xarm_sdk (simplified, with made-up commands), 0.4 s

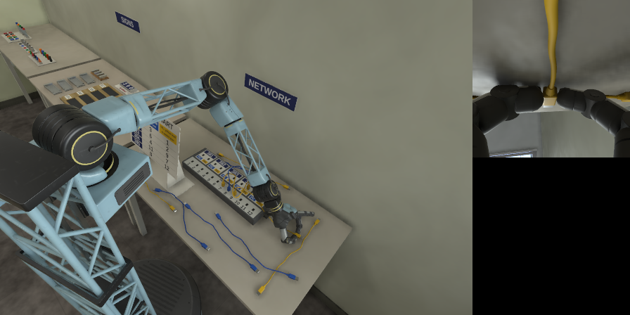R 446 -616 9, 0 -66 -75, 98 -14 12, 12, tips 0 -20 157, 30 122 159, 0 16 160, -30 120 161. Base. Camera -250 -558 1050, 68 26 -69, 41 -91 6
arm.set_servo_cartesian([445.9, -615.9, 8.8, 171.2, 40.3, 76.4])
arm.set_gripper_position(68)
arm.move_thumb(0.0, -19.9, 157.2)
arm.move_index(30.3, 121.9, 159.2)
arm.move_middle(0.0, 15.5, 160.1)
arm.move_ring(-30.3, 120.4, 160.8)
base.move(0.0, 0.0, 0.0)

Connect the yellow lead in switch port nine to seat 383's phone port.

arm.set_servo_cartesian([446.3, -615.4, 25.4, 171.7, 40.2, 76.6])
arm.set_gripper_position(0)
arm.move_thumb(0.0, -11.5, 153.2)
arm.move_index(30.3, 115.2, 164.4)
arm.move_middle(0.0, 0.4, 151.1)
arm.move_ring(-30.3, 117.4, 162.8)
